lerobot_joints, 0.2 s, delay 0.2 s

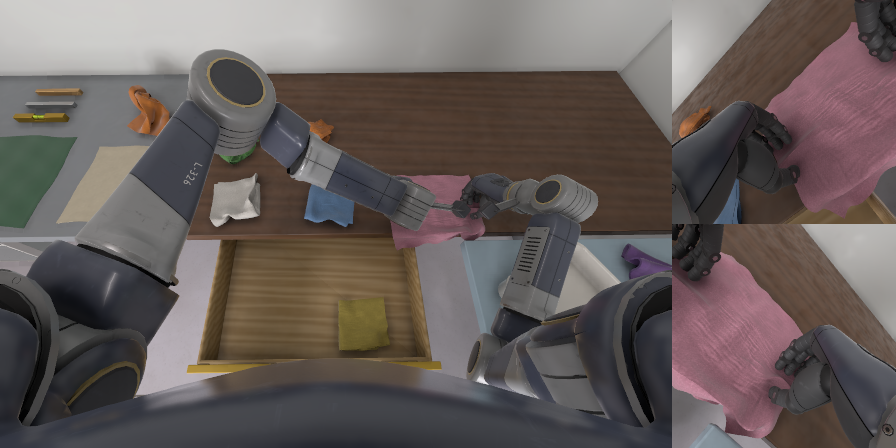R joints 73 15 -47 101 33 -80 -36, 444 -338 815, 0 -1 -100, 97 25 0, 22, tips 15 26 125, 21 63 126, 4 63 125, -12 64 122, -28 67 109. L joints -19 86 -122 76 51 -63 109, 440 -153 815, 1 0 -100, -99 14 -1, 29, tips 14 -22 124, 21 -66 125, 4 -66 125, -12 -65 122, -28 -67 109. Torso joints 572. Base. Head 0 63. Camera 94 0 1413, 45 0 -89, 0 -100 0
{"right_j1.pos": 73.5, "right_j2.pos": 14.7, "right_j3.pos": -47.2, "right_j4.pos": 100.9, "right_j5.pos": 33.0, "right_j6.pos": -80.3, "right_j7.pos": -35.6, "right_grip.pos": 23, "right_thumb_x.pos": 14.7, "right_thumb_y.pos": 25.6, "right_thumb_z.pos": 124.9, "right_index_x.pos": 21.1, "right_index_y.pos": 62.8, "right_index_z.pos": 125.9, "right_middle_x.pos": 4.1, "right_middle_y.pos": 63.3, "right_middle_z.pos": 125.2, "right_ring_x.pos": -12.4, "right_ring_y.pos": 63.6, "right_ring_z.pos": 121.8, "right_little_x.pos": -27.7, "right_little_y.pos": 67.3, "right_little_z.pos": 109.4, "left_j1.pos": -18.8, "left_j2.pos": 85.9, "left_j3.pos": -122.1, "left_j4.pos": 76.1, "left_j5.pos": 51.0, "left_j6.pos": -63.2, "left_j7.pos": 109.0, "left_grip.pos": 31, "left_thumb_x.pos": 14.3, "left_thumb_y.pos": -22.0, "left_thumb_z.pos": 124.3, "left_index_x.pos": 21.0, "left_index_y.pos": -66.3, "left_index_z.pos": 125.4, "left_middle_x.pos": 4.2, "left_middle_y.pos": -66.3, "left_middle_z.pos": 125.0, "left_ring_x.pos": -12.5, "left_ring_y.pos": -64.7, "left_ring_z.pos": 121.7, "left_little_x.pos": -27.5, "left_little_y.pos": -66.8, "left_little_z.pos": 109.3, "t1.pos": 572.4, "forward.pos": 0.0, "left.pos": 0.0, "turn_left.pos": 0.0, "pan.pos": 0.1, "tilt.pos": 63.1}

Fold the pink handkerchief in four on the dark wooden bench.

{"right_j1.pos": 73.4, "right_j2.pos": 14.6, "right_j3.pos": -47.3, "right_j4.pos": 100.4, "right_j5.pos": 32.9, "right_j6.pos": -79.9, "right_j7.pos": -35.8, "right_grip.pos": 6, "right_thumb_x.pos": 14.9, "right_thumb_y.pos": 33.5, "right_thumb_z.pos": 124.4, "right_index_x.pos": 21.1, "right_index_y.pos": 54.2, "right_index_z.pos": 125.3, "right_middle_x.pos": 4.1, "right_middle_y.pos": 55.2, "right_middle_z.pos": 125.3, "right_ring_x.pos": -12.4, "right_ring_y.pos": 54.9, "right_ring_z.pos": 121.8, "right_little_x.pos": -27.8, "right_little_y.pos": 57.9, "right_little_z.pos": 109.4, "left_j1.pos": -18.9, "left_j2.pos": 85.6, "left_j3.pos": -122.2, "left_j4.pos": 75.7, "left_j5.pos": 51.1, "left_j6.pos": -63.1, "left_j7.pos": 108.7, "left_grip.pos": 17, "left_thumb_x.pos": 15.0, "left_thumb_y.pos": -29.2, "left_thumb_z.pos": 124.4, "left_index_x.pos": 21.0, "left_index_y.pos": -58.6, "left_index_z.pos": 125.5, "left_middle_x.pos": 4.2, "left_middle_y.pos": -59.8, "left_middle_z.pos": 125.0, "left_ring_x.pos": -12.5, "left_ring_y.pos": -56.6, "left_ring_z.pos": 121.7, "left_little_x.pos": -27.5, "left_little_y.pos": -58.6, "left_little_z.pos": 109.3, "t1.pos": 571.6, "forward.pos": 0.1, "left.pos": 0.0, "turn_left.pos": 0.0, "pan.pos": 0.0, "tilt.pos": 63.1}
